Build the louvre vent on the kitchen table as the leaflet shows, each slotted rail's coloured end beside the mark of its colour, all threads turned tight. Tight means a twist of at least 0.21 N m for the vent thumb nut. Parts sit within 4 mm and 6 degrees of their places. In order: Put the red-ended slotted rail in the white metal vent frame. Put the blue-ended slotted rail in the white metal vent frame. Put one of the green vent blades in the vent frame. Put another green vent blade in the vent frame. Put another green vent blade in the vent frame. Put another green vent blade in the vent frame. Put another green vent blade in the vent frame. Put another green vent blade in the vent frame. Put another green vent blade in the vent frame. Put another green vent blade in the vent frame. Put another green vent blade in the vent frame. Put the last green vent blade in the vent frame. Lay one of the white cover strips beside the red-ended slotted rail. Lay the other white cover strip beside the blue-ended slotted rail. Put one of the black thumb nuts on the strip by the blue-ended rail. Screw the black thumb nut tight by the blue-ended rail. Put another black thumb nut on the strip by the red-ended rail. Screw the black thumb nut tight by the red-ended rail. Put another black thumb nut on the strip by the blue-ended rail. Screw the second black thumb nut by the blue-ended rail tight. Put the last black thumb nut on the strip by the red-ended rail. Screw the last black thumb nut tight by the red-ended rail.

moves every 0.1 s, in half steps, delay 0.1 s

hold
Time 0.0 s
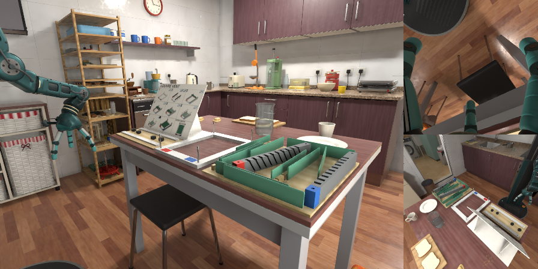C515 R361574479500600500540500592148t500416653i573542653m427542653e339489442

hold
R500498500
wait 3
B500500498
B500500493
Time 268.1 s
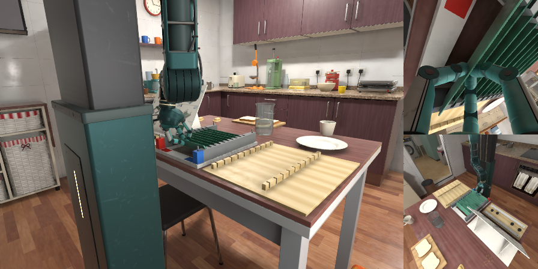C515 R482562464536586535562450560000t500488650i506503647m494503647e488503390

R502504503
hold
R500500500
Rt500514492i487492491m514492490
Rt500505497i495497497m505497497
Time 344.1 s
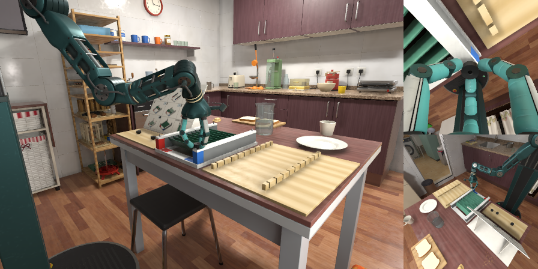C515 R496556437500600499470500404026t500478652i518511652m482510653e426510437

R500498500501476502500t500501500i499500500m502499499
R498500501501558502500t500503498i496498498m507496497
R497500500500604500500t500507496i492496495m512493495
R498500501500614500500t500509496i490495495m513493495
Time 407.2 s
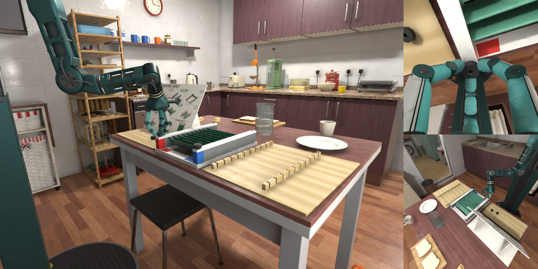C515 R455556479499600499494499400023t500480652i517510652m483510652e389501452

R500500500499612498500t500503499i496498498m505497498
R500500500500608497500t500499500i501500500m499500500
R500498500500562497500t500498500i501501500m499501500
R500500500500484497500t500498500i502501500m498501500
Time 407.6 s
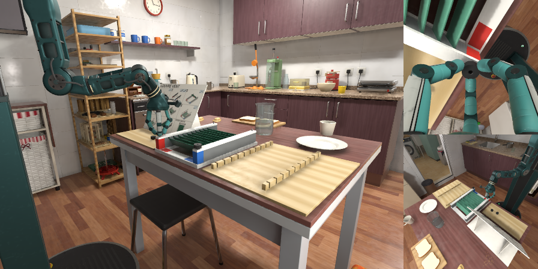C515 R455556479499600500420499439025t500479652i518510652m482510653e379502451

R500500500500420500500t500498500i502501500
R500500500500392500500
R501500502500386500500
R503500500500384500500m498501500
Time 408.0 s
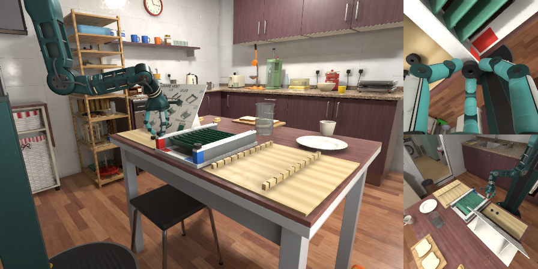C515 R455556479500600499453499412028t500477652i520511652m481511653e382502451

R502500499501384502500t500504500i497498500m504498500
R500500500501384502500i496498500
R500498500501418502500t500504500
R500498500500502503500t500501500i499500500m502499499
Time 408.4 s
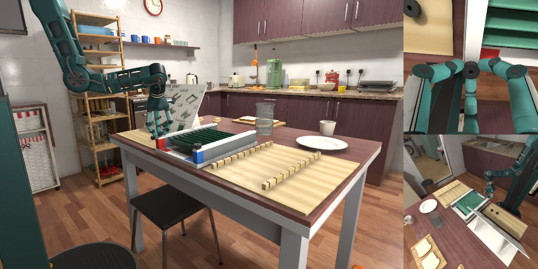C515 R455556479501600500532500405025t500479652i519511652m482510653e395500453

R500500500498576501500t500504498i495497497m507496496
R500500500498610501500t500507497i491495495m511493494
R497500500500616500500t500509496i489494495m513492493
R498500501500616500500
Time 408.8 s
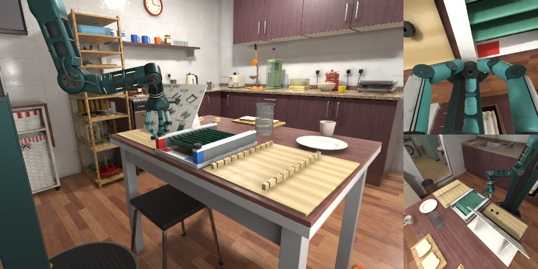C515 R455556479499600499492499400023t500480652i517510652m483510652e390501452

R498500501499614498500t500505498i494497498m507496497
R500498500499610498500t500501500i499499500m501500500
R500498500500588497500t500499500i501500500m499501500
R500500500500516497500t500498500i502501500m498501500
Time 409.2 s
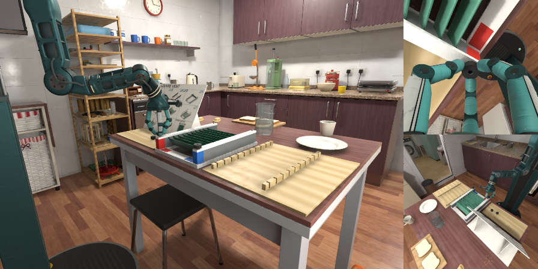C515 R455556479499600500424499435024t500479653i517510652m483510653e379502451

R500500500499442498500t500498500
R500500500500398500500m499501500
R501500502500386500500
R501500502500384500500
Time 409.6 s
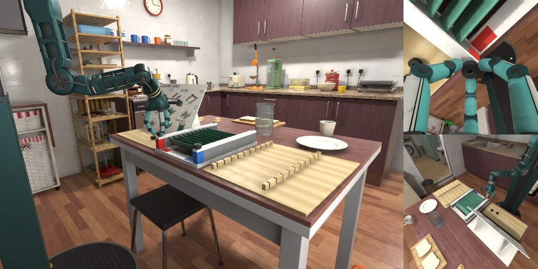C515 R455556479500600500455499411028t500477653i519511652m481511653e381502451

R500500500500384500500t500503500i499499500m503498500
R500500500501384502500t500505500i496498500m505497500
R502498499501394502500t500505500
R503498500501466502500t500501500i499499500m502499499
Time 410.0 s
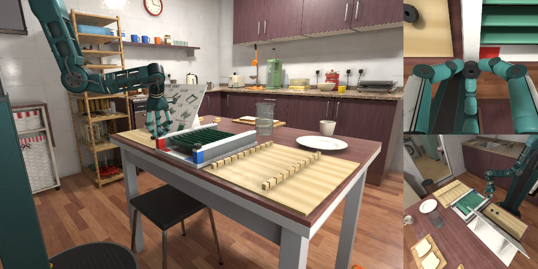C515 R455556479501600500534500406025t500480653i519511653m483510653e393500453

R500500500500552503500t500504498i495497497m507496496
R500500500498604501500t500508496i491495495m512493494
R499500498500614500500t500509496i490495495m513492493
R500500500500616500500t500509496i490494495m513492493
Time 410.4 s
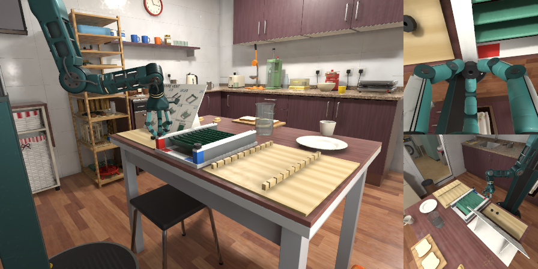C515 R455556479500600500501500400023t500480653i517510652m483510653e392501452

R500500500499616498500t500507497i492495496m510494495
R500500500499612498500t500503499i497498499m504498499
R500498500499606498500t500499500i501500500m499500500
R500498500500548497500t500499500i501501500m499501500
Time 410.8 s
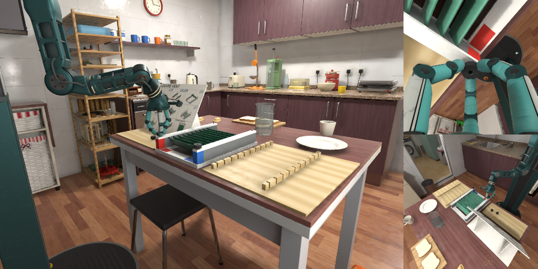C515 R455556479499600500429499430023t500480653i517510652m483510653e380502451

R498500501500468497500t500498500i502501500m498501500
R499500498500410500500t500498500i502501500m498501500
R500500500500390500500t500498500m498501500
R503500500500386500500
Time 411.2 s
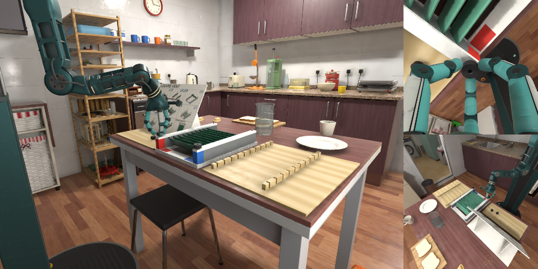C515 R455556479500600500440499420028t500477653i519511652m481511653e380502451

R501500502500384500500m498501500
R503500500501384502500t500506499i496498500m506497499
R500500500501384502500
R500498500501408502500t500506500i496498500
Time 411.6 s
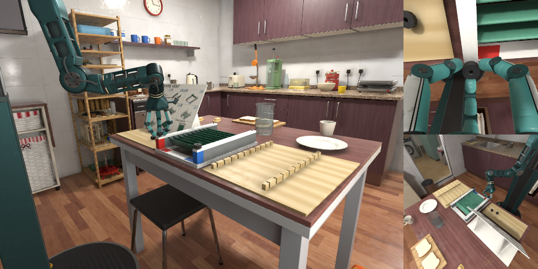C515 R455556479501600500516499401029t500477653i520511652m480512653e392500452

R500498500500452503500t500501499i498499499m503498498
Rt500505497i493496496m507496496
Rt500508496i489494494m511493494
hold
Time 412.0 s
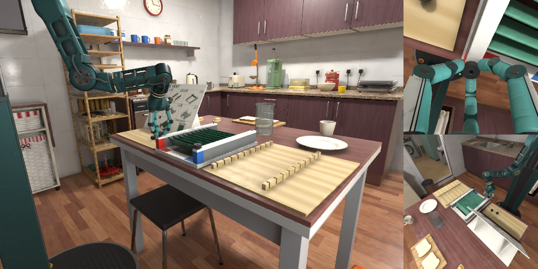C515 R455556479500600500555500417024t500480652i518510652m483510653e399499454

R500498500499524498500t500506498i492495497m509495496
R500498500499568498500
R500498500500602500500
R500500500500614500500t500507497i492495496
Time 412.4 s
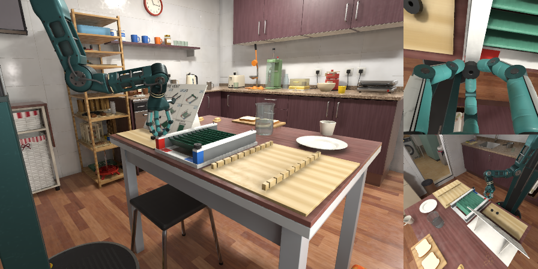C515 R455556479500600499528499404023t500480652i517510652m483510653e396500453

R499500498500614500500i491494495m511494495
R499500498499614498500t500509496i490494494m512493494
R499500498499612498500t500504498i495497497m506497497
R499498498499608498500t500500501i500500501m499500500
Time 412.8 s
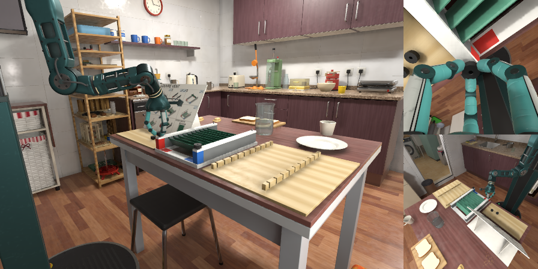C515 R455556479499600500450499414022t500481652i517510652m483510653e383502451

R500498500500576497500t500499500i501501500
R500500500500500497500t500498500i502501500m498501500
R497500500500430500500i502501500m498501500
R499500498500394500500t500498500i502501500
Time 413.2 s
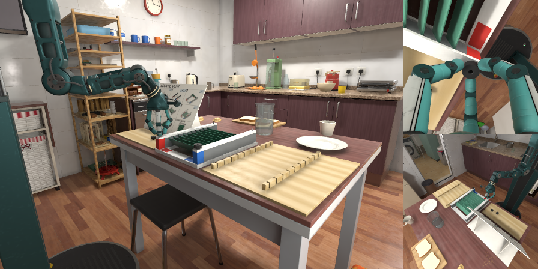C515 R455556479500600500427500431027t500478653i519511652m481511653e378502450

R501500502500386500500
R503500500500384500500
R502500499500384500500t500504500i497498500m504498500
R500500500501384502500t500506500i496497500m505497500
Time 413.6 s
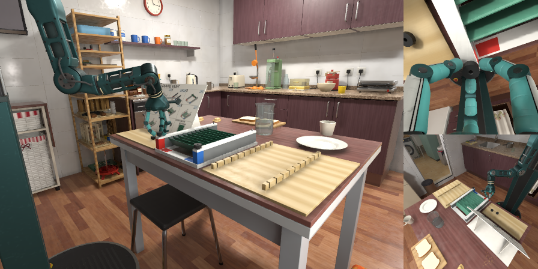C515 R455556479501600499498499400030t500477653i520512653m480512653e387501452

R500500500500406503500m505497500
R500500500500484503500t500502499i499499499m502499499
R500500500498564501500t500505497i495497497m507496496
R500500500500608500500t500508496i491495495m511494494
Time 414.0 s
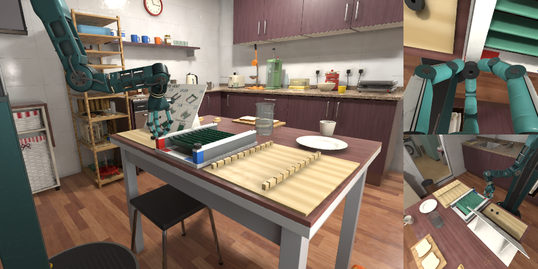C515 R455556479500600500535500406025t500480653i518510653m482510654e397499453

R499500498500616500500t500511495i488493494m514492492
R500498500500616500500m513492494
R500498500500616500500t500507497i492496497m509495496
R500498500500610497500t500502499i498499499m502499499
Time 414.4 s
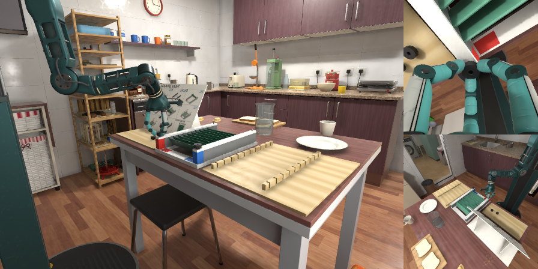C515 R455556479499600499457499410022t500481652i517510652m483510653e385502451

R500498500500598497500t500499500i501500500m499500500
R500498500500530497500t500498500i502501500m499501500
R500500500499454498500t500498500i502501500m498501500
R500500500500404500500t500498500i502501500
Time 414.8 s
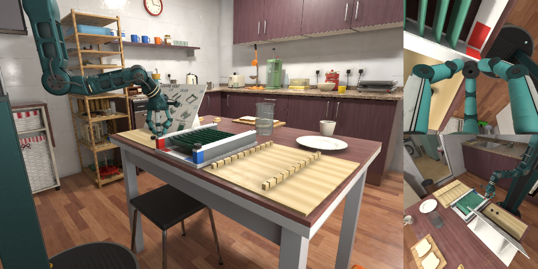C515 R455556479500600500424500435026t500478653i519511652m482511653e378502450

R500500500500388500500
R500500500500386500500t500499500i500500499m499501500
R500500500500384500500t500502500i500500501m502499500
R501500502501384502500t500506500i497498501m505497500
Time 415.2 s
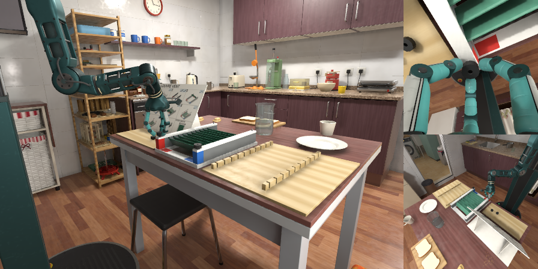C515 R455556479500600499480499402029t500477653i520512652m480511653e386501452

R501500502501386502500i497498501
R500498500500450503500t500501500i495497500m503498500
R502500499500536503500t500503499i497498499m505497498
R502500499498596501500t500507497i493496496m510494495
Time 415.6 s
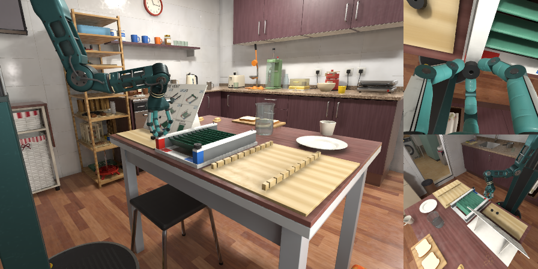C515 R455556479500600500541500409025t500479653i518511654m482510654e397499453

R497500500500614500500t500511495i490494494m514492492
R497500500499616498500t500512495i489494494m515491492
R500500500500614500500t500510495i490495495m512493493
R500500500499612498500t500504498i496498498m505497498
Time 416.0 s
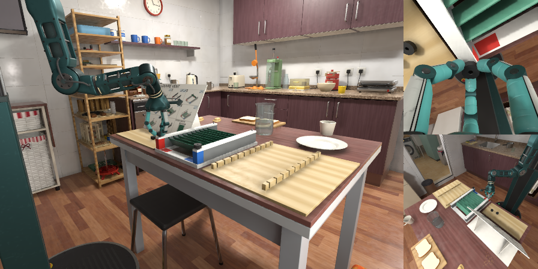C515 R455556479499600499464499407022t500481653i517510652m483510653e386501452

R497498500500608497500t500499500i501500500m499500500
R498498501500562497500t500498500i501501500m499501500
R500500500502482499500t500498500i502501500m498501500
R500500500500420500500t500498500i502501500m498501500
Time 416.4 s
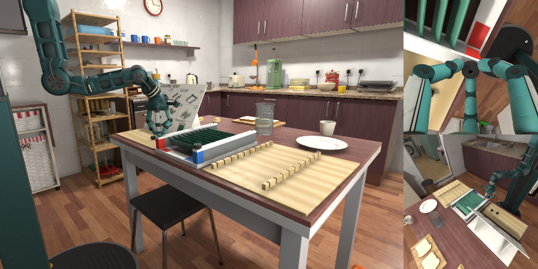C515 R455556479500600500420500440026t500478653i518511653m482510653e377502450

R500500500500392500500t500497500i503502500m497502500
R501500502500386500500t500497500i502501500
R503500500500384500500t500499500
R502500499500384500500t500506499i496497500m506497499
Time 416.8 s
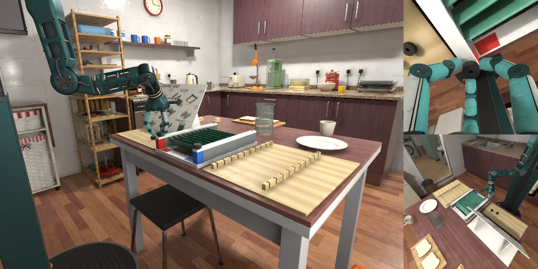C515 R455556479500600500482500402032t500475653i521512653m479512653e385501451

R500500500501384502500m506497499
R500498500501418502500t500506500
R500498500500502503500t500501499i499499499m501499499
R500500500498576501500t500504498i494497497m507496497
